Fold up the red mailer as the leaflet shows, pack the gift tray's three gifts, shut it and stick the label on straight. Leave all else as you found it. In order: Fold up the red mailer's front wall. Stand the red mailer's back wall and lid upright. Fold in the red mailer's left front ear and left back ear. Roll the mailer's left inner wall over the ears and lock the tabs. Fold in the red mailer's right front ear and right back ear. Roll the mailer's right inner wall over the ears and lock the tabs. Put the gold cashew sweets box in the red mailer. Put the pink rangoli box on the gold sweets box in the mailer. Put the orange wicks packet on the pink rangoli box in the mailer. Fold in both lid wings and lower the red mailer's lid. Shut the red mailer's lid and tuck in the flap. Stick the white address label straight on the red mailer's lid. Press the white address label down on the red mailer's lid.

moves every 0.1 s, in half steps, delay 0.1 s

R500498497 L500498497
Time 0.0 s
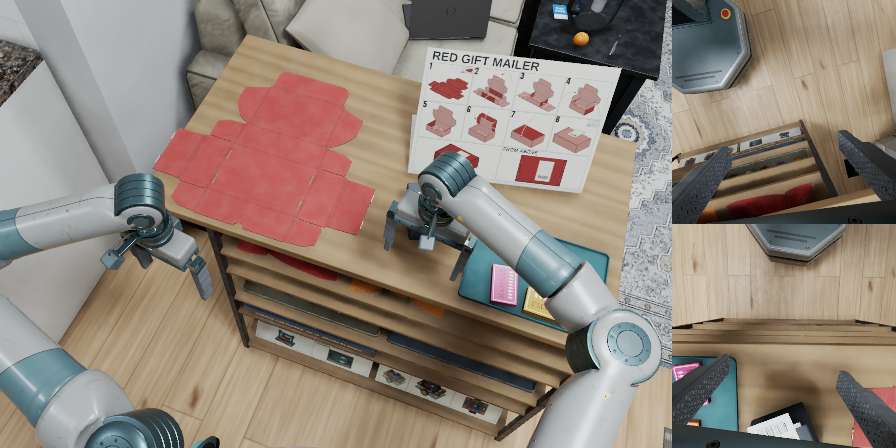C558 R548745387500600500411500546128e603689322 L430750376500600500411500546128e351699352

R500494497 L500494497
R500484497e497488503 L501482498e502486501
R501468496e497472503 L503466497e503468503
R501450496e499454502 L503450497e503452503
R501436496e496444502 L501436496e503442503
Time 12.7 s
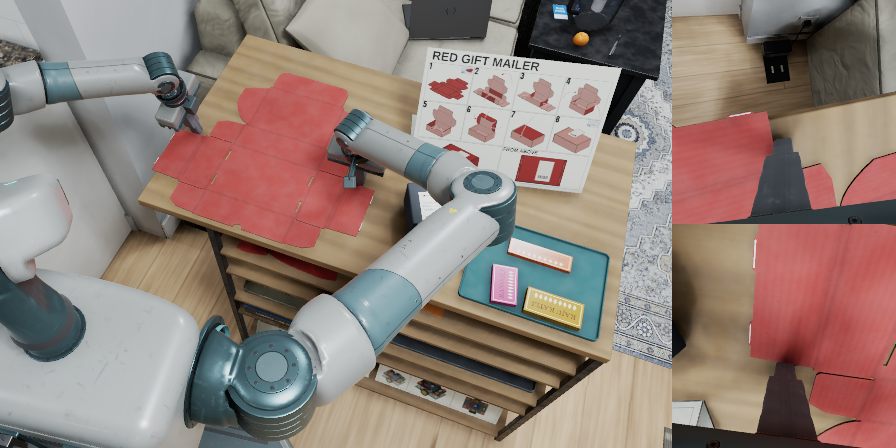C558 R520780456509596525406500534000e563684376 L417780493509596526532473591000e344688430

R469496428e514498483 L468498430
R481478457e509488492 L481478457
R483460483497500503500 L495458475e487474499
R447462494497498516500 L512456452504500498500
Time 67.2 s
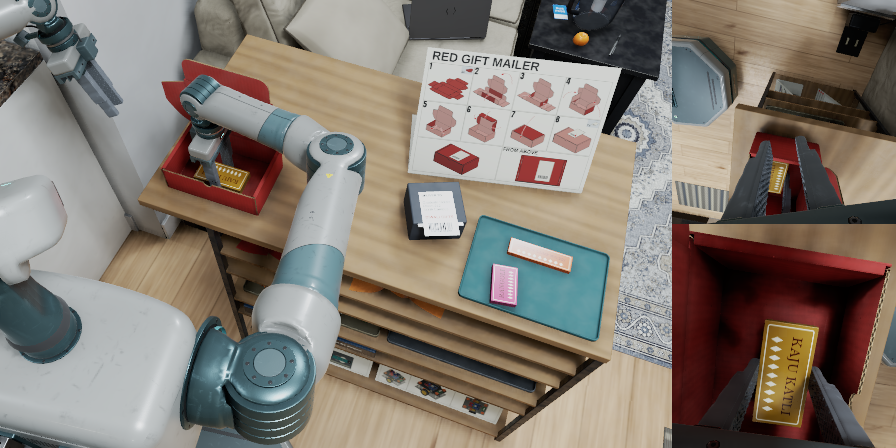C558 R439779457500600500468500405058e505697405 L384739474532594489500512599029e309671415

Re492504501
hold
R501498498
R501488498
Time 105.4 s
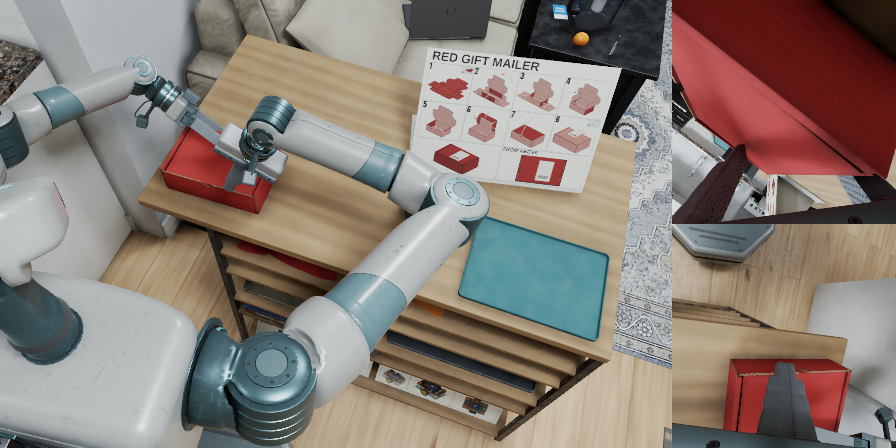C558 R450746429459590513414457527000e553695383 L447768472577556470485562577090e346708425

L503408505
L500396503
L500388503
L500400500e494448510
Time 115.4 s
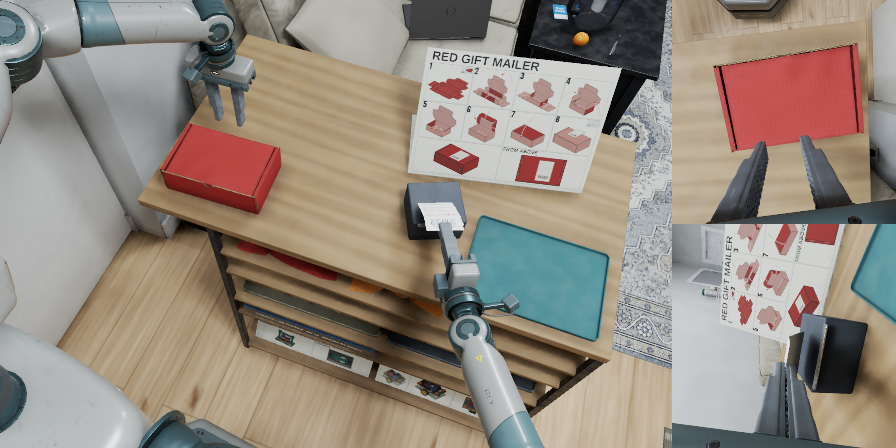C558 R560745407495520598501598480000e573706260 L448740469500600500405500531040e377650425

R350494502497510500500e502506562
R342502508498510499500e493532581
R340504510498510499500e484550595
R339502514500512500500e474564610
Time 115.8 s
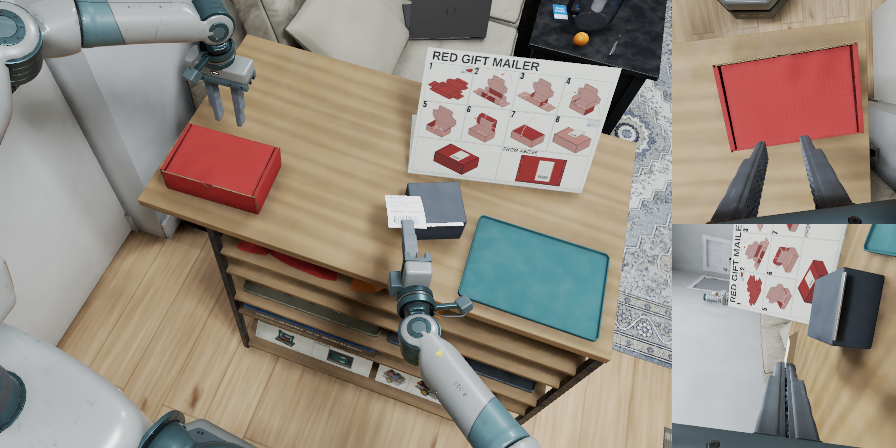C558 R536742407501521598500598479000e574705271 L448740470500600500405500531040e377650425

R341500521500512500500e461576625
R342502527500512500500e446586636
R345502535500512500500e430590645
R347502542500512500500e413590652
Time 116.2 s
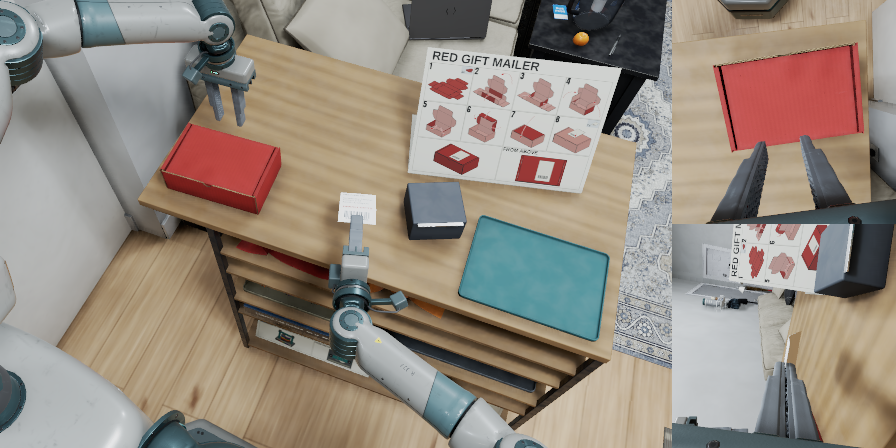C558 R511743410508520598498598480000e566718291 L448740469500600500405500531040e377650425

R349502549500512500500e396586656
R351502556500514500500e382580654
R356500566500514500500e369570651
R359500574500514500500e358560642
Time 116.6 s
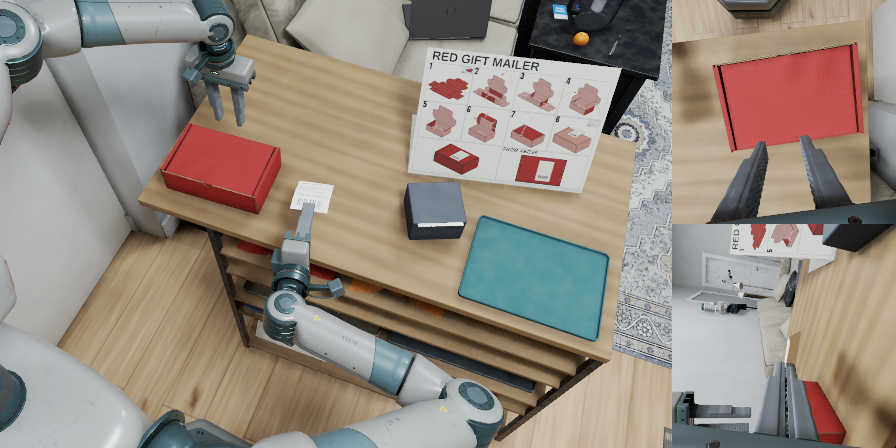C558 R490744417513520597497598480000e554728310 L448740470500600500405500531040e377650425

R362500579500512500500e354546632
R366500585500512500500e350534621
R369500587500512500500e348522612
R370500589500512500500e344514603
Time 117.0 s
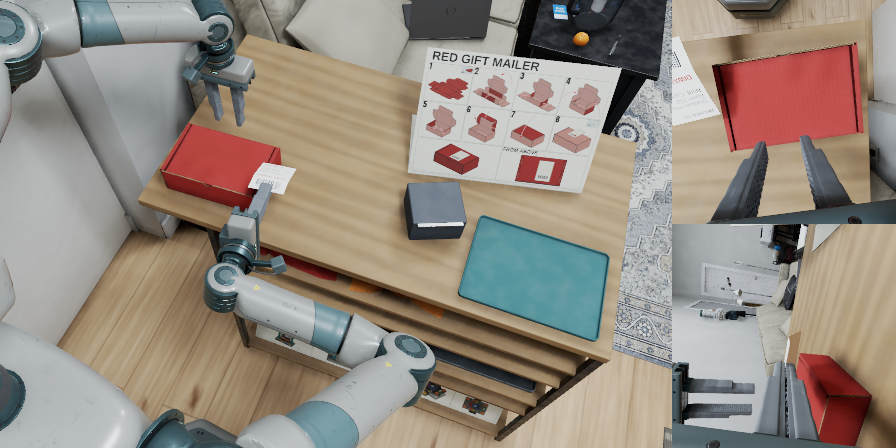C558 R468744430521521596496598480000e531737331 L447740470500600500405500531040e377650425

R370500589500512500500e341504592
R377500584500512500500e347498579
R411500560
hold
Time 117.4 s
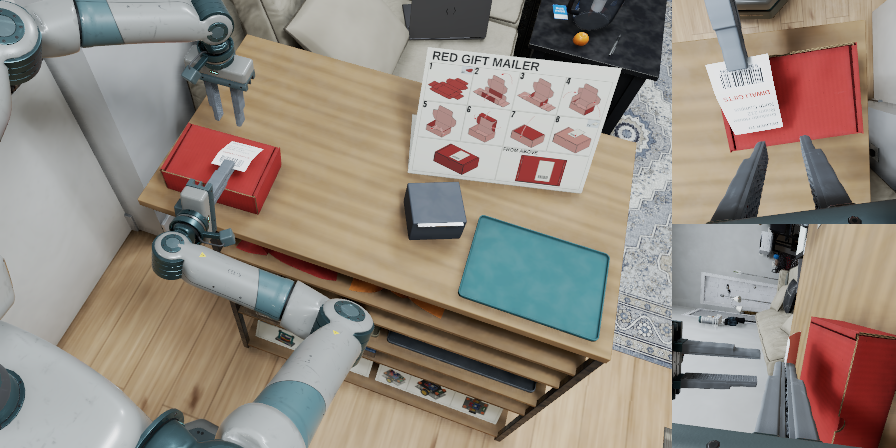C558 R447745445527520594495598480000e505739347 L447740470500600500405500531040e377650425

hold
R500498500
hold
hold
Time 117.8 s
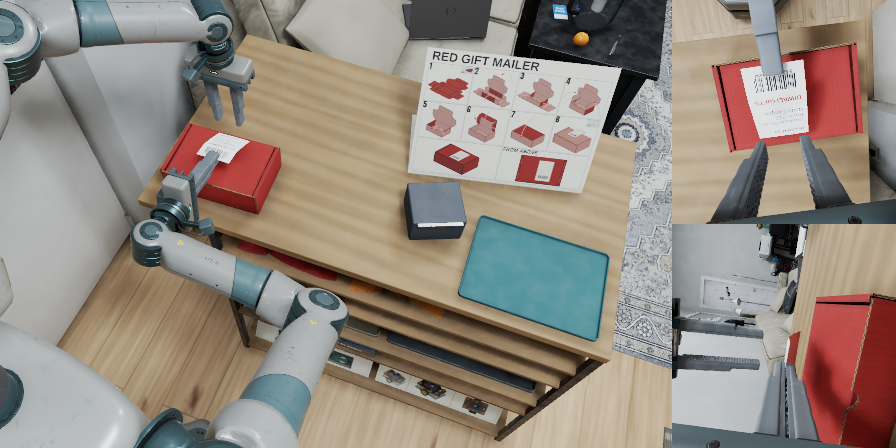C558 R441745449529520593494598480000e497738350 L447740470500600500405500531040e377650425

R504524498
R508546497500498500500 L498502496
R509562492 L500522494
R505558488 L501548493500498500500
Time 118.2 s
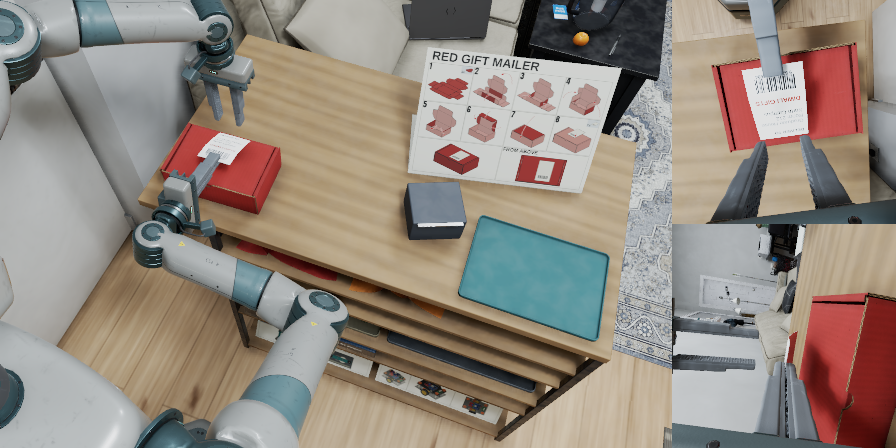C558 R441748449529521593494598480000e498740349 L447740470500600500405500531040e377650425

R502552489 L501568493e516540506
R499542489 L501576493
R499528492 L499578492500498500500
L499576492
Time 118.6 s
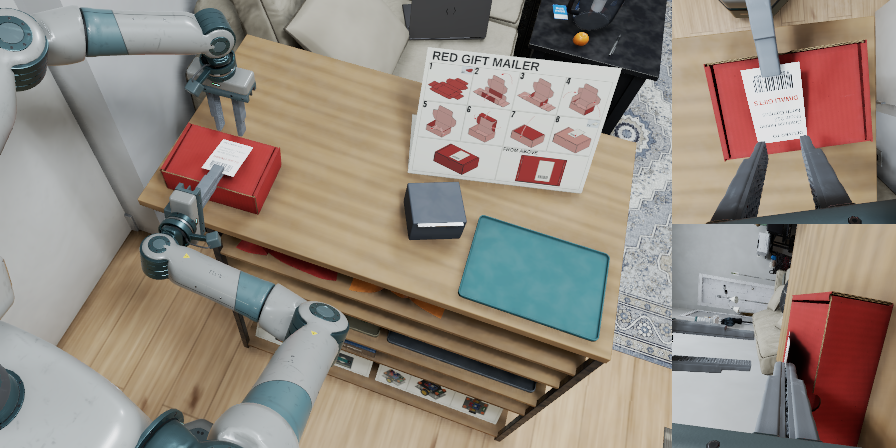C558 R441757448528520594494598480000e498744346 L447749469500600500405500530040e378655426

L500560494
R500500497 L501542496
L500528497
L500522497
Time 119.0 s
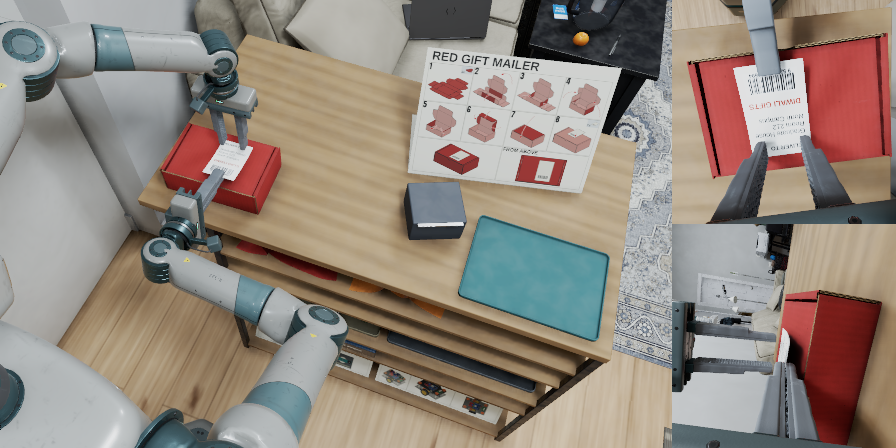C558 R441759448528521594494598480000e497745345 L447761468500600499404500529040e379662427

L500514497
L500504497
L501494496
L499484492
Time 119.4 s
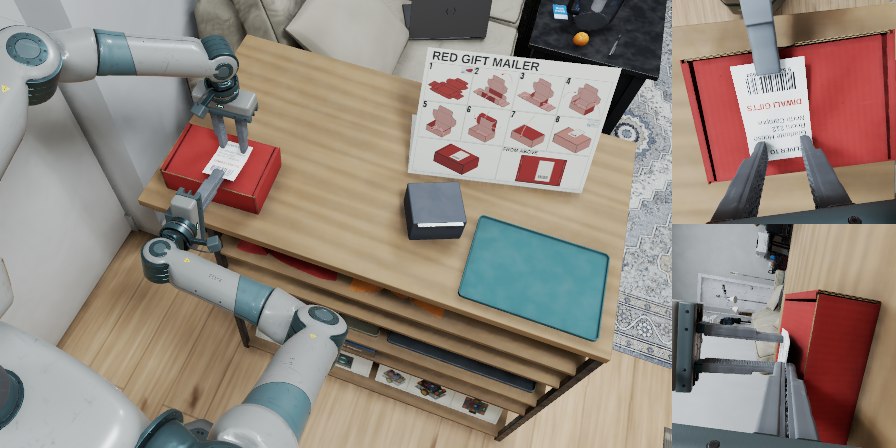C558 R441759448528521594494598480000e497745345 L447763468500600500404500529040e379663427

L494478471e490476499
L485478450
L487490451
L492504467
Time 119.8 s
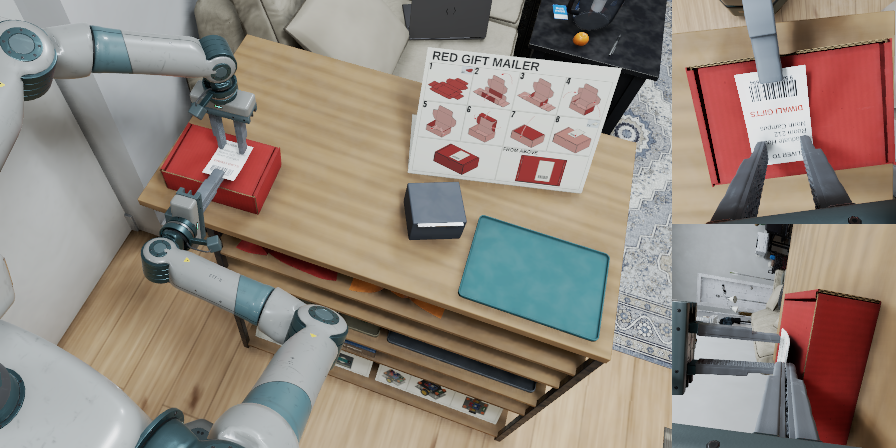C558 R441759448528521594494598480000e497745345 L446760465500600500404500529040e377659427

R501492498e505492507 L497516485
R503490500500500500510 L500522494
R501488498 L500516497
L500510497
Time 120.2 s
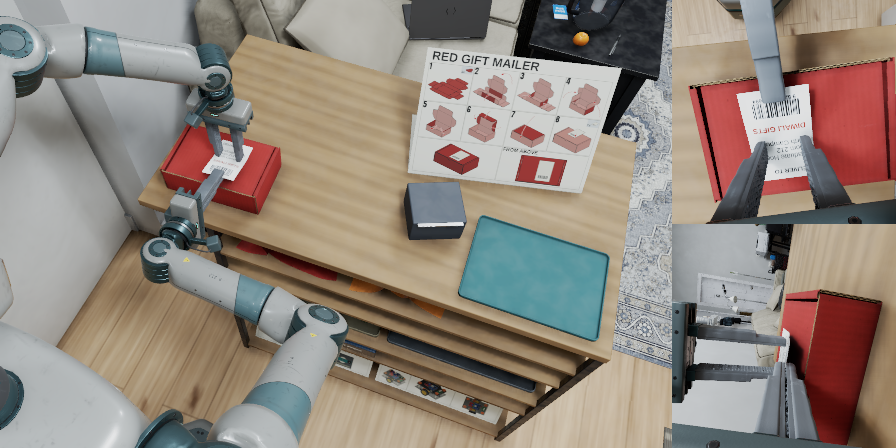C558 R441759448528521594494598480008e498744345 L445762462501600500404501529040e375659427

hold
R499496492500500500503 L500502497
R494494474 L500492497
R488494453 L498482493
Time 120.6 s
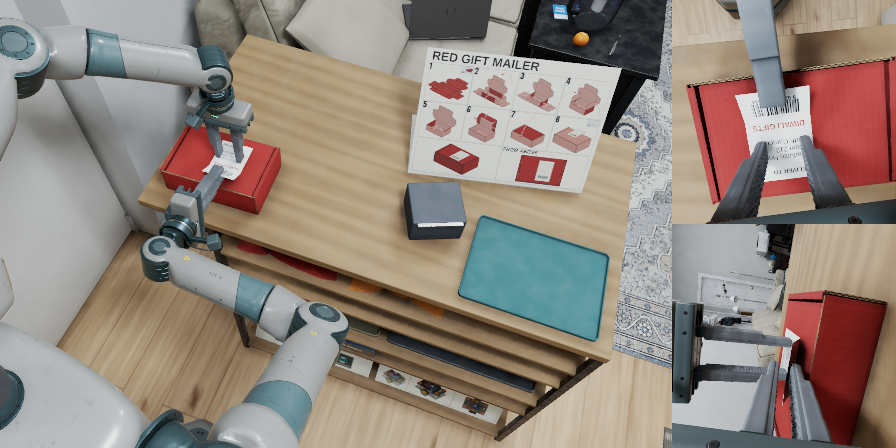C558 R441757447528521594494598480013e498744346 L445763462500600500404500529040e375660427

R479484426 L492478472
R475472410e502518483 L485478450
R485464416e509510487 L487492451e475496502
R503462436500500500506 L492504467e486514504
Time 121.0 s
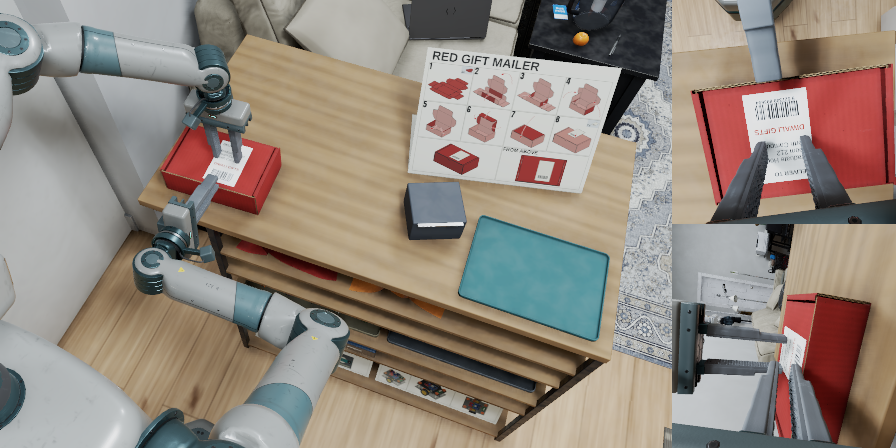C558 R438755436528521594494598480013e498747343 L444760457500600500404500529040e371656427

R518462458 L499516486e496528505
R526464467500502500509 L501522496
R525464468
R523464470502502501509
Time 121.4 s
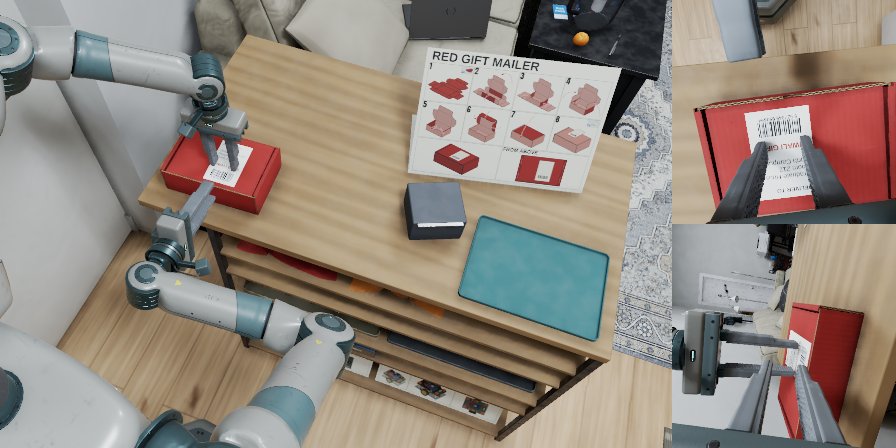C558 R440750430528521594494598480028e501746342 L443762455500600500404500529040e370659427

R517472478 L501492496
L499482492
L492476469
R501496496 L484478449
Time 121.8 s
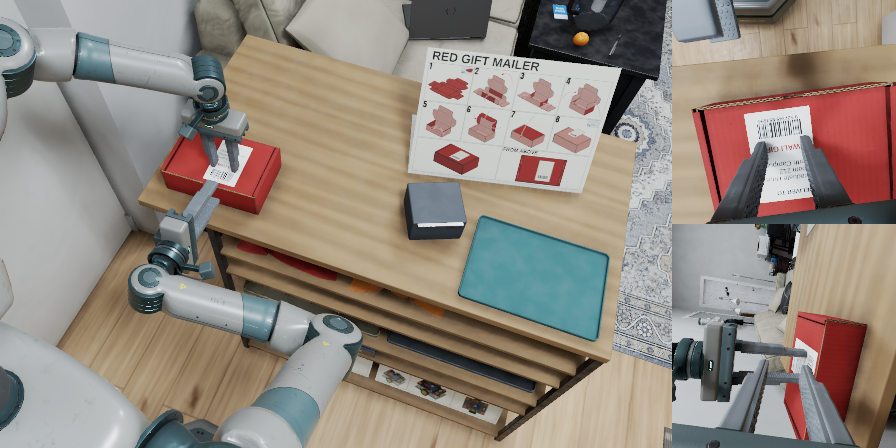C558 R443746426528521594494598480037e504746341 L443762455500600500404500529040e370659427

L485492450
R500498494500500500503 L489506467
L497516485
L501520496
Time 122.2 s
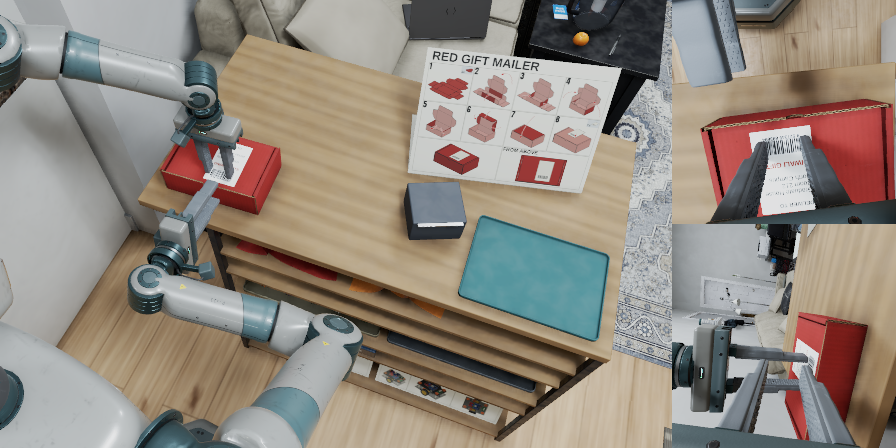C558 R442745426528521594494598480040e504746341 L441761448501600500404500529040e366657427

L503516497
hold
hold
hold
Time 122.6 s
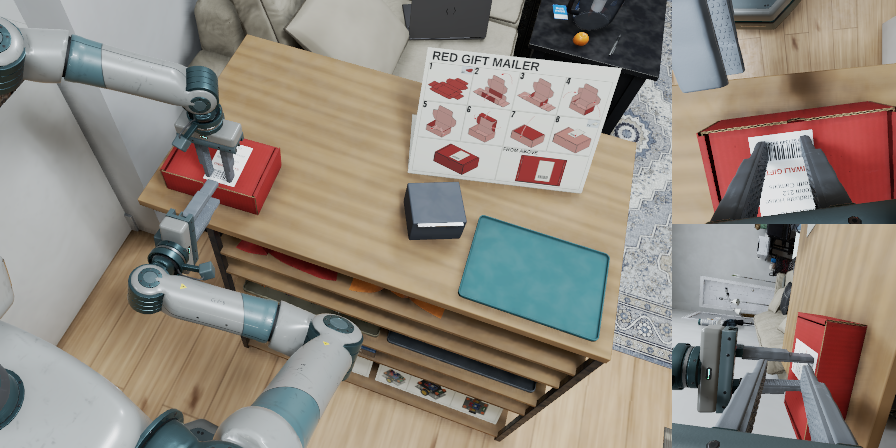C558 R443745426528521594494598480040e504746341 L441763448500600500404500529040e367658427

hold
R501498498
hold
R503498497
R505498497
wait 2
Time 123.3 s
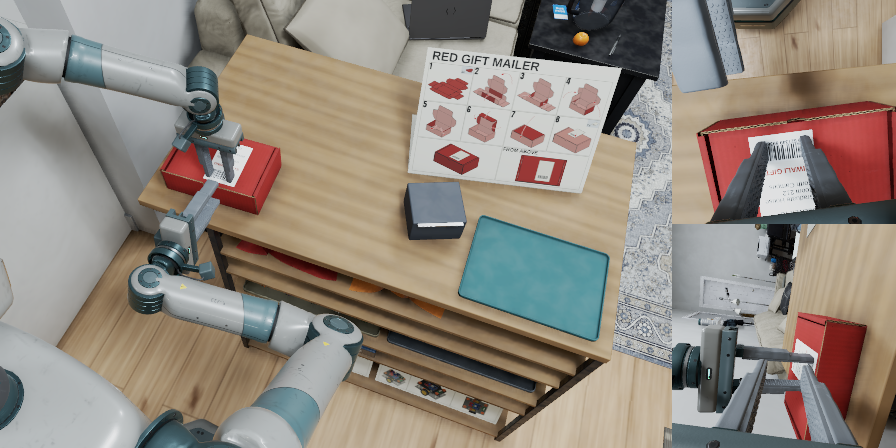C558 R443745426528521594494598480040e504746341 L441763448500600500404500529040e367658427

hold
L500494497
L503460505e505480497
L507418517500500500505e502462494
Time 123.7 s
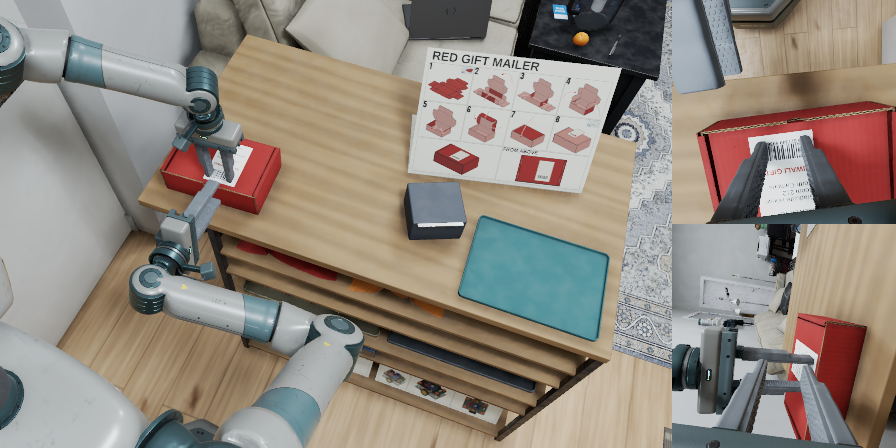C558 R443746426528521594494598480040e505746341 L441763448500600500404500529040e367658427

L512384532e506444490
L516372543500500500526
R501498496 L518370553
L518378553
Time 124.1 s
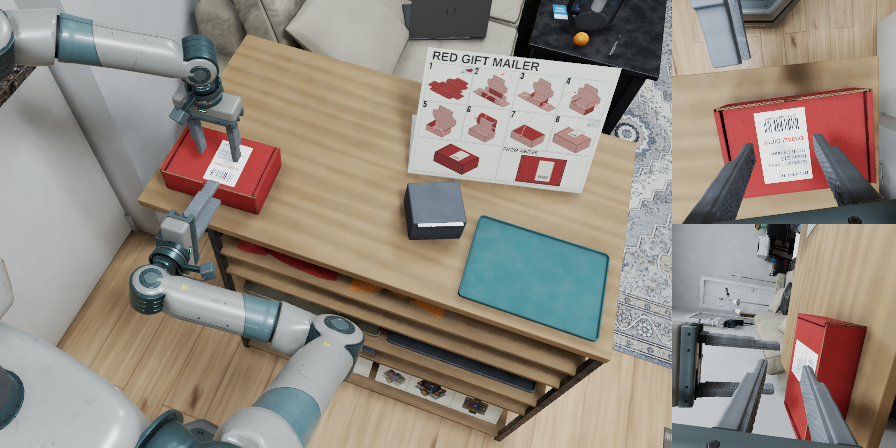C558 R443745426528521594494598480040e505746341 L443746454500600500404500529070e367650426

L514410539
L507450519
hold
hold
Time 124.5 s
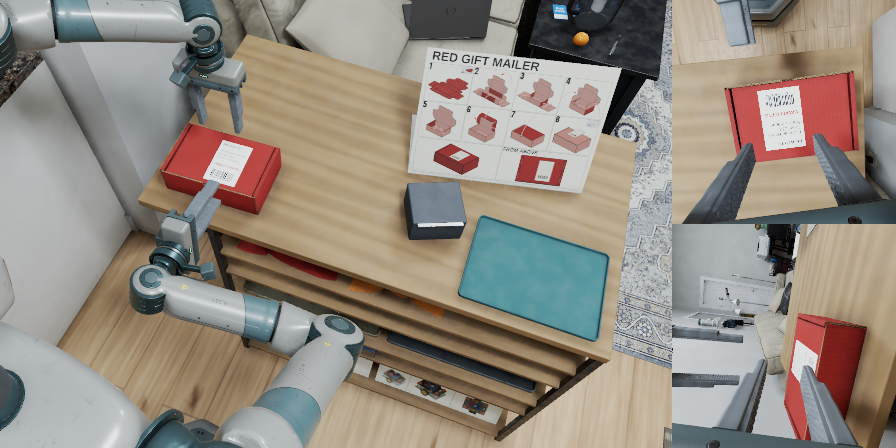C558 R443745426528521594494598480040e505746341 L445733460500600500404501529070e369645425

hold
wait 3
L504498495
L507498495
hold
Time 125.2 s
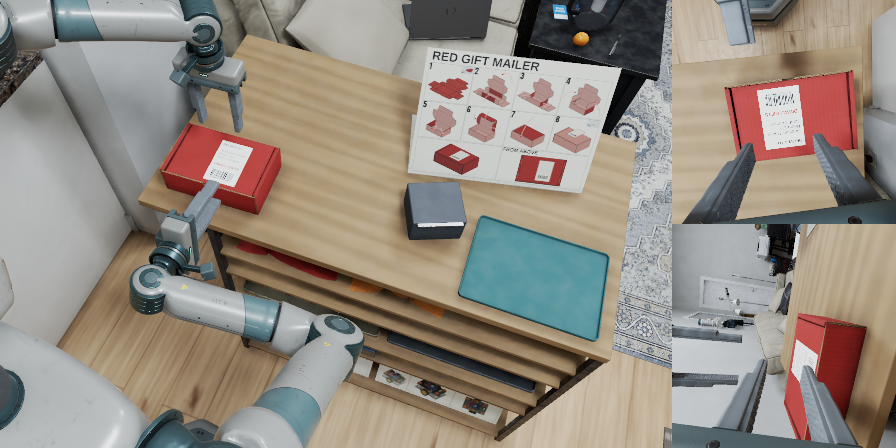C558 R443745426528521594494598480040e505746341 L445733460500600500404500529070e369645425

hold
hold
L500496497
hold
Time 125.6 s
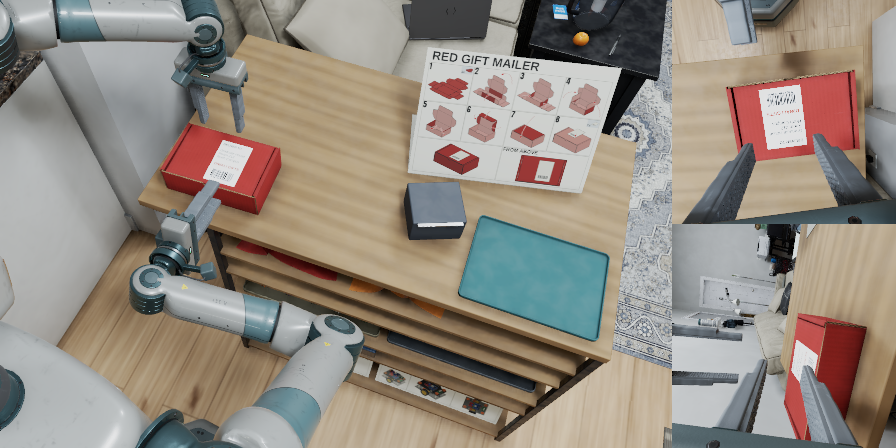C558 R443746426528521594494598480040e505746341 L445733460500600500404500529070e370645425

hold
hold
hold
hold
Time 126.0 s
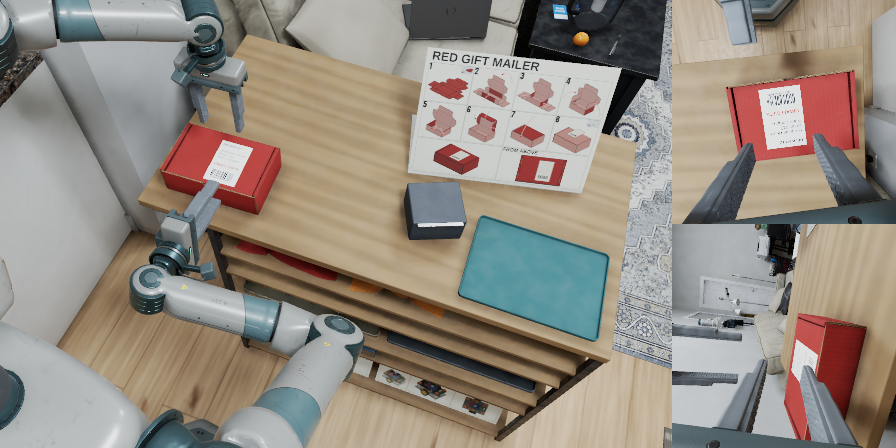C558 R443746426528521594494598480040e505746341 L445733460500600500404500529070e370645425

hold
hold
hold
hold
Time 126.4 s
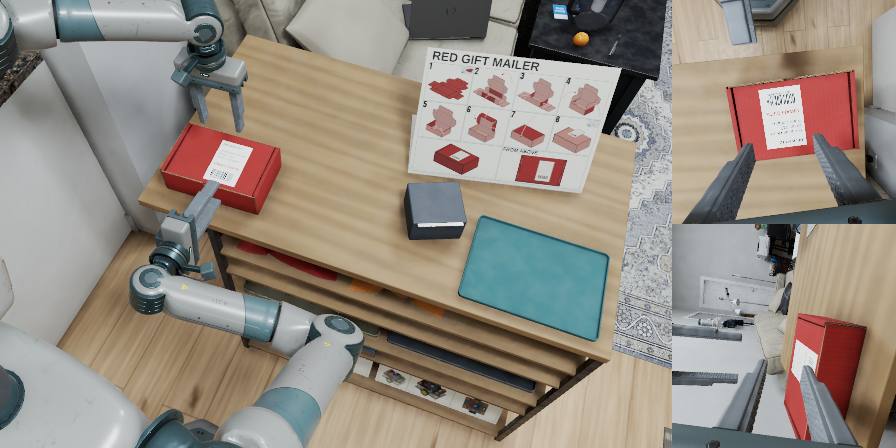C558 R443746426528521594494598480040e505746341 L445733460500600500404500529070e370645425

done
